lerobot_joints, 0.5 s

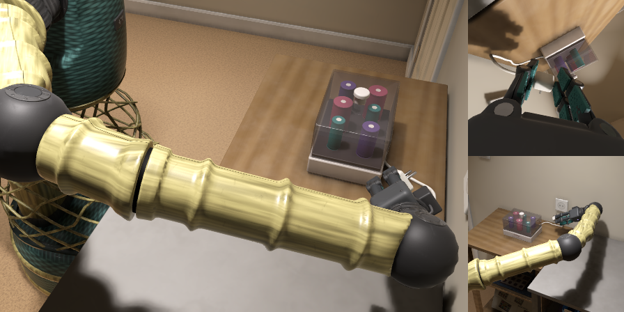R joints 111 58 55 66 -11 -82 -51, 833 -458 114, 1 87 -49, -68 36 64, 39. Torso joints 476. Camera 685 -1052 700, -13 72 -68, 98 20 2
{"j1.pos": 110.8, "j2.pos": 58.2, "j3.pos": 54.7, "j4.pos": 66.2, "j5.pos": -11.2, "j6.pos": -81.7, "j7.pos": -50.8, "grip.pos": 35, "t1.pos": 475.7}

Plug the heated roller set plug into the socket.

{"j1.pos": 107.3, "j2.pos": 59.2, "j3.pos": 56.2, "j4.pos": 65.9, "j5.pos": 1.6, "j6.pos": -78.1, "j7.pos": -37.5, "grip.pos": 27, "t1.pos": 476.2}
